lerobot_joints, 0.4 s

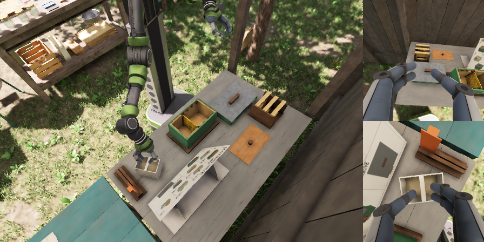R joints 67 24 58 37 -68 82, 356 -747 146, 0 -27 -96, -96 -26 7, 27, tips 0 -23 145, 12 22 147, -12 22 147. L joints -30 -20 138 32 -62 83, 434 -11 407, 79 -22 -57, -26 -96 0, 29, tips 0 23 146, 12 -22 147, -12 -22 147. Torso joints 831. Base. Camera 751 -960 1090, -31 44 -84, 87 49 -6
{"right_j1.pos": 66.8, "right_j2.pos": 24.4, "right_j3.pos": 58.3, "right_j4.pos": 36.8, "right_j5.pos": -67.6, "right_j6.pos": 82.4, "right_grip.pos": 22, "right_thumb_x.pos": 0.0, "right_thumb_y.pos": -22.7, "right_thumb_z.pos": 145.2, "right_index_x.pos": 11.5, "right_index_y.pos": 21.7, "right_index_z.pos": 146.6, "right_middle_x.pos": -11.5, "right_middle_y.pos": 21.8, "right_middle_z.pos": 146.6, "left_j1.pos": -30.0, "left_j2.pos": -20.3, "left_j3.pos": 138.2, "left_j4.pos": 32.0, "left_j5.pos": -61.5, "left_j6.pos": 83.1, "left_grip.pos": 23, "left_thumb_x.pos": 0.0, "left_thumb_y.pos": 23.3, "left_thumb_z.pos": 145.5, "left_index_x.pos": 11.5, "left_index_y.pos": -22.5, "left_index_z.pos": 146.5, "left_middle_x.pos": -11.5, "left_middle_y.pos": -22.5, "left_middle_z.pos": 146.5, "t1.pos": 831.4, "forward.pos": 0.0, "left.pos": 0.0, "turn_left.pos": 0.0}

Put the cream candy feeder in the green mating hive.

{"right_j1.pos": 66.9, "right_j2.pos": 25.3, "right_j3.pos": 54.7, "right_j4.pos": 37.5, "right_j5.pos": -65.4, "right_j6.pos": 80.5, "right_grip.pos": 22, "right_thumb_x.pos": 0.0, "right_thumb_y.pos": -22.7, "right_thumb_z.pos": 145.1, "right_index_x.pos": 11.5, "right_index_y.pos": 21.8, "right_index_z.pos": 146.6, "right_middle_x.pos": -11.5, "right_middle_y.pos": 21.9, "right_middle_z.pos": 146.5, "left_j1.pos": -30.1, "left_j2.pos": -20.3, "left_j3.pos": 138.2, "left_j4.pos": 31.9, "left_j5.pos": -61.5, "left_j6.pos": 83.2, "left_grip.pos": 23, "left_thumb_x.pos": 0.0, "left_thumb_y.pos": 23.5, "left_thumb_z.pos": 145.6, "left_index_x.pos": 11.5, "left_index_y.pos": -22.9, "left_index_z.pos": 146.2, "left_middle_x.pos": -11.5, "left_middle_y.pos": -22.9, "left_middle_z.pos": 146.2, "t1.pos": 831.4, "forward.pos": 0.0, "left.pos": 0.0, "turn_left.pos": 0.0}
